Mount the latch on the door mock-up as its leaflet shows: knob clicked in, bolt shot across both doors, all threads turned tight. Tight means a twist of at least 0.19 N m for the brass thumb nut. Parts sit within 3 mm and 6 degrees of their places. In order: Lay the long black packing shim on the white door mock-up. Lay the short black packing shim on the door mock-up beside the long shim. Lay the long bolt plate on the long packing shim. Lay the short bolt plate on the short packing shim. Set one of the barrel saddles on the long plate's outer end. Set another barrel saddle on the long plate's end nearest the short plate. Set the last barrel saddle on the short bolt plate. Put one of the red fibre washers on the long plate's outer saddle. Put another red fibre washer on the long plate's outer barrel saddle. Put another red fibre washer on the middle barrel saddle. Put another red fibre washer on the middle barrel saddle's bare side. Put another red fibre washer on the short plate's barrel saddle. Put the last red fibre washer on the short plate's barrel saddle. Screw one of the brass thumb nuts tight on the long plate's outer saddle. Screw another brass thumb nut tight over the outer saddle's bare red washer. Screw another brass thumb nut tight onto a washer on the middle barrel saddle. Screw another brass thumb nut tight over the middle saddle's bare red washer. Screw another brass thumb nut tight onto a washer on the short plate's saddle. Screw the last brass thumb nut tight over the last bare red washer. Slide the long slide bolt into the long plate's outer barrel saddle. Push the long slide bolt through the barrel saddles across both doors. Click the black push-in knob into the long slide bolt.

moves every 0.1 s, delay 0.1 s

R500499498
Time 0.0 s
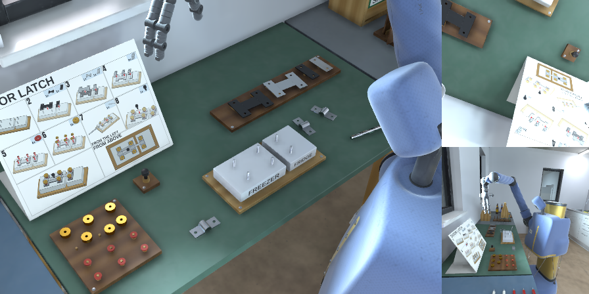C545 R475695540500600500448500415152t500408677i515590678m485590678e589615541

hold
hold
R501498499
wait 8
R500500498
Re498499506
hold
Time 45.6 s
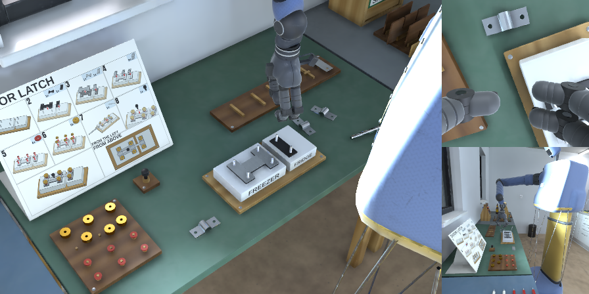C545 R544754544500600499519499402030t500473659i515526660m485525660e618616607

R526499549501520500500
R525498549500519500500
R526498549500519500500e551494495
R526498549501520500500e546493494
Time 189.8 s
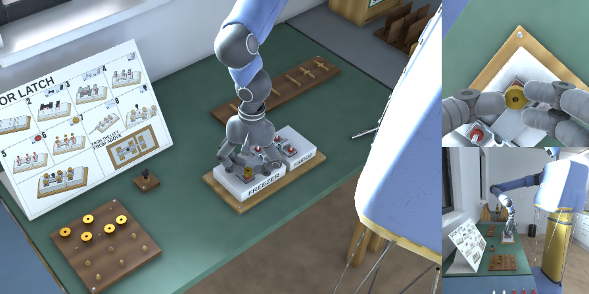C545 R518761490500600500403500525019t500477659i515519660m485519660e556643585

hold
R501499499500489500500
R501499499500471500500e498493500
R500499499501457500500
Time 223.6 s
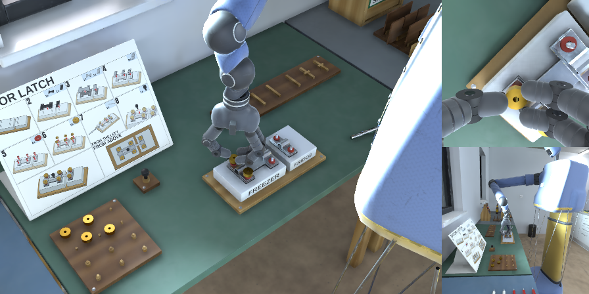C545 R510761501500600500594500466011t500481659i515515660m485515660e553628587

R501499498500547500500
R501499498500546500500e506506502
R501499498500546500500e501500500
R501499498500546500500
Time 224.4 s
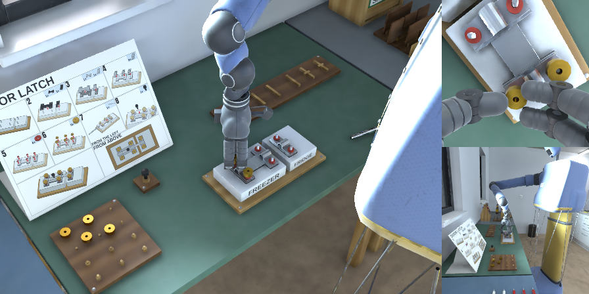C545 R510761501500600500484500401011t500481659i515515660m485515660e557634588

R500499498500549500500
R500499498500549500500
R500499498500549500500e508509502
R500499499500548500500
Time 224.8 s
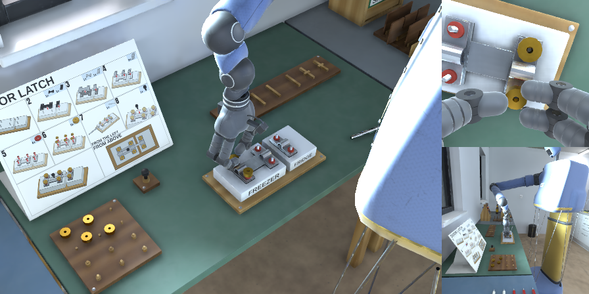C545 R510761501500600500423500436011t500481659i515515660m485515660e559638588

R500499499500548500500
R500499499500549500500e508508502
R500499499500549500500
R500499499500549500500
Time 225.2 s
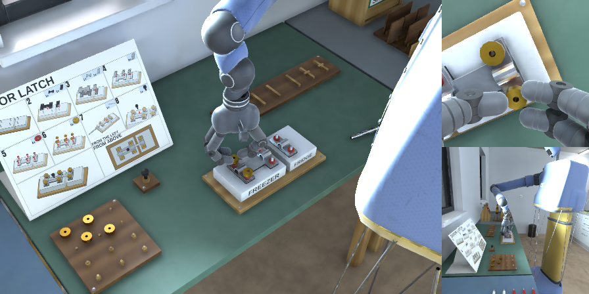C545 R510761501500600500400500502011t500481659i515515660m485515660e561642588

R500499499500540500500t500503499i500498499m500498499e506504502
R500499499500521500500t500501500i500499500m500499500e500496501
R500499499500506500500t500499500i500502500m500501500e498491502
Rt500497500i500503500m500503500
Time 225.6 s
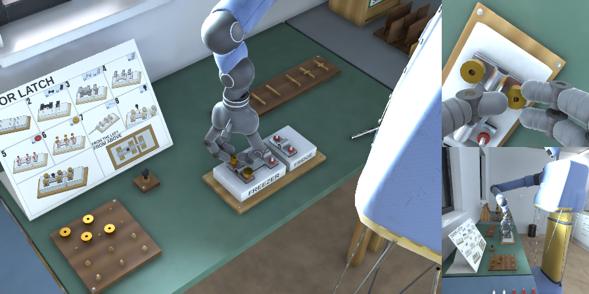C545 R510761501500600500407500538012t500481659i515515660m485515660e561641588

Rt500495500i500505500m500505500
Rt500497500i500505500m500505500
hold
hold
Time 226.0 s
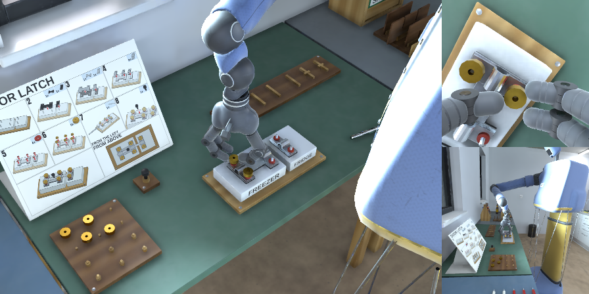C545 R510761501500600500407500538021t500477659i515520660m485520660e561641588

R501499498501480500500
R500499498501460501500
R500498499500452501500e499490502
R501498500500452500500
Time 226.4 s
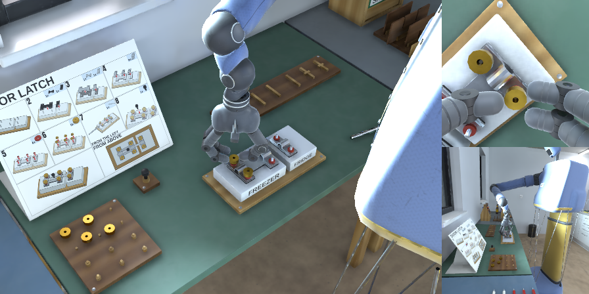C545 R510761501500600500400500493021t500477659i515521660m485521660e560639588

R500498499500451500500
R500500498500451500500e496491500
R500499499500451500500
R500498499501452500500
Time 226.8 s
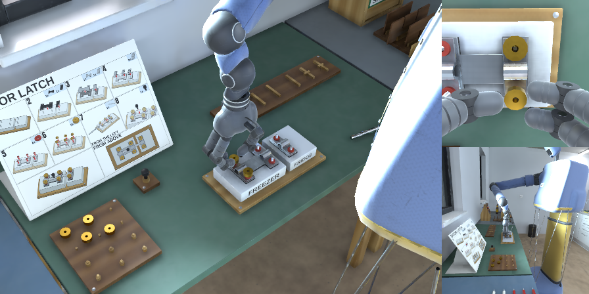C545 R510761501500600500429500429021t500477659i515521660m485521660e557634588

R501499499501451500500
R500499498500452500500e496490500
R500499498500452500500
R500498499500451500500
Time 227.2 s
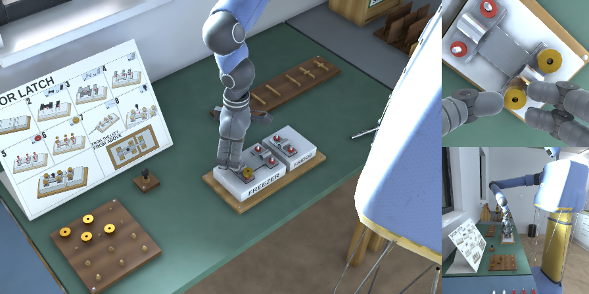C545 R510761501500600500492500400021t500477659i515521660m485521660e555631587

R501499499500451500500e496489500
R500499499500451500500
R500498499500451500500
R501499498500452500500e496491499
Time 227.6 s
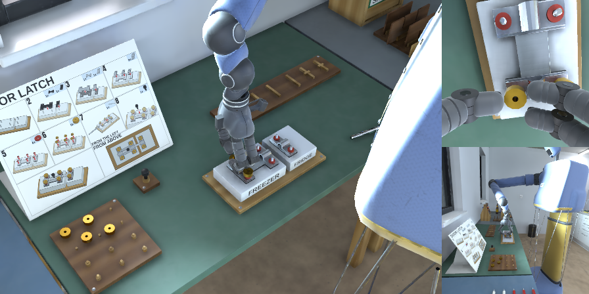C545 R510761501500600500560500420021t500477659i515521660m485521660e552626587

R500498498500452501500
R500499499500451501500e496489499
R501499499500451500500
R500498499501450500500e492487497
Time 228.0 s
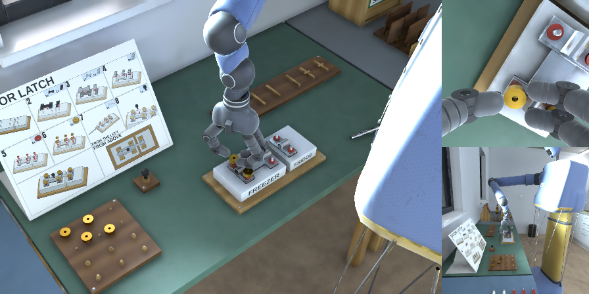C545 R510761501500600500598500478021t500477659i515521660m485521660e549622586

R500498499500449501500
R500499499500449500500
R501499499500449500500e494488497
R500499498500449500500
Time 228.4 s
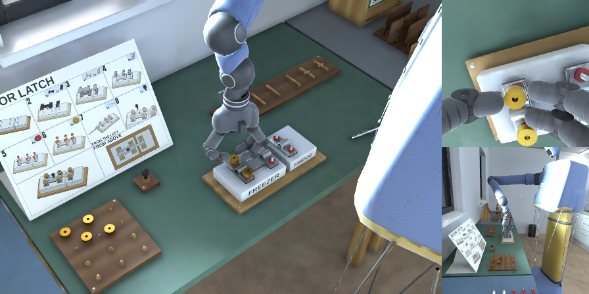C545 R510761501500600500586500550021t500477659i515521660m485521660e545617584

R501499498500449500500e492486496
R500499499500450501500
R500498499500449501500t500502500i500499500m500499500
R501498499501449500500e492487496
